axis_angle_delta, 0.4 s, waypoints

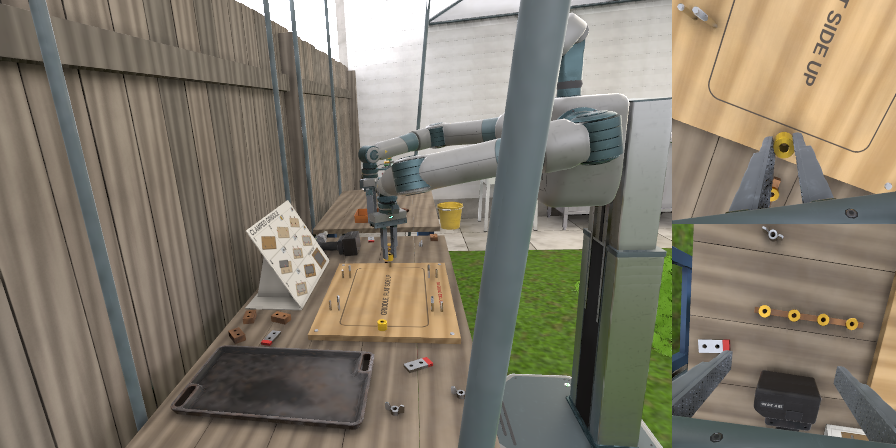R 666 -357 935, 0 0 -100, 0 100 0, 128. L 587 -128 844, 0 0 -100, 86 51 0, 23. Base. Camera 495 1292 1372, 19 -94 -27, -98 -17 -8

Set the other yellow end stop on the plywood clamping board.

right position: 0.0 0.0 0.0
left position: -0.1 0.1 -0.7; gripper: 1.7
base: 0.0 0.0 0.0
